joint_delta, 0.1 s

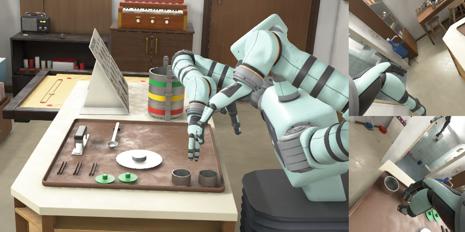R joints 119 48 -74 126 96 -59 53, 405 83 63, 2 8 -100, 25 96 8, 17, tips 12 24 104, 20 54 105, 5 54 105. L joints 87 137 -29 117 144 -110 84, 388 433 266, 0 0 -100, -87 -50 0, 81, tips 13 10 103, 18 -89 104, 3 -90 105. Torso joints 83. Base. Camera 522 1413 640, -4 -94 -33, -100 2 5

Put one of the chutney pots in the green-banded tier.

R501505502508498500505500t500500500i500500500m500500500 L499505507503506498503500 B526524500
